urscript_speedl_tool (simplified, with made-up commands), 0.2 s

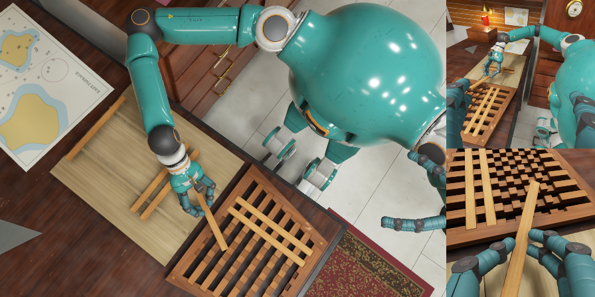R -47 985 150, 37 76 -53, -74 -9 -66, 14, tips 0 -15 146, 12 18 147, -12 13 148. L 354 708 140, -82 38 44, 46 -3 89, 126, tips 0 75 145, 12 -74 147, -12 -74 147. Base. Camera 1836, 0 95 30, 100 0 0

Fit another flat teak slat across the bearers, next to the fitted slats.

right: speedl(in_tool([0.152, -0.036, 0.124, 0.46, 0.07, -0.50]), a=5)
right: rq_move(255)
right: set_thumb([0.000, 0.000, 0.000])
right: set_index([0.000, 0.000, 0.000])
right: set_middle([0.000, 0.000, 0.000])
left: speedl(in_tool([0.000, 0.000, 0.000, 0.00, 0.00, 0.00]), a=5)
left: rq_move(0)
left: set_thumb([0.000, 0.000, 0.000])
left: set_index([0.000, 0.000, 0.000])
left: set_middle([0.000, 0.000, 0.000])
set_base([0.000, 0.000, 0.00])
